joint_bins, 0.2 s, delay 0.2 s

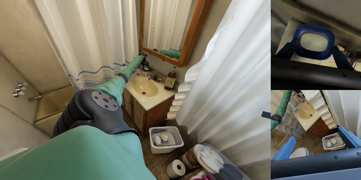R joints 43 35 -26 132 -98 78 19, 613 -52 1211, 22 82 -53, 83 -44 -33, 110. L joints 43 51 -5 45 -130 71 -22, 850 956 899, 46 8 -88, 18 -98 0, 88. Torso joints 726. Camera 102 73 1494, 41 63 -66, 84 -54 0

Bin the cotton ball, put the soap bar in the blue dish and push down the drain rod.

127 128 128 128 128 128 127 255 112 125 132 155 122 128 151 155 130
